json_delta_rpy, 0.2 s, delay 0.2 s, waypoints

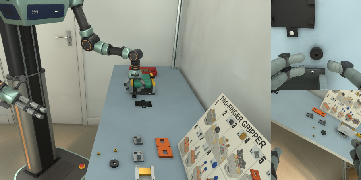R 387 -327 1003, 71 42 -56, 68 -60 41, 126, tips 0 -75 146, 12 74 147, -12 74 147. L 454 322 849, 0 0 -100, -89 -45 0, 36, tips 0 27 130, 12 -26 131, -12 -26 130. Base. Camera 989 -798 1406, -39 83 -41, 90 44 3

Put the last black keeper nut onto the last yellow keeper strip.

{"right": {"position": {"x": -0.5, "y": 0.5, "z": 0.7}, "rotation": {"roll": 0.0, "pitch": -0.1, "yaw": 0.0}}, "left": {"position": {"x": -1.0, "y": -1.0, "z": -34.6}, "rotation": {"roll": 0.0, "pitch": 0.0, "yaw": -0.2}, "thumb": {"thumb_x": 0.0, "thumb_y": 0.3, "thumb_z": -0.9}, "index": {"index_x": 0.0, "index_y": -0.1, "index_z": -0.1}, "middle": {"middle_x": 0.0, "middle_y": 0.4, "middle_z": -0.1}}, "base": {"forward": 0.0, "left": -0.1, "turn_left": 0.0}}
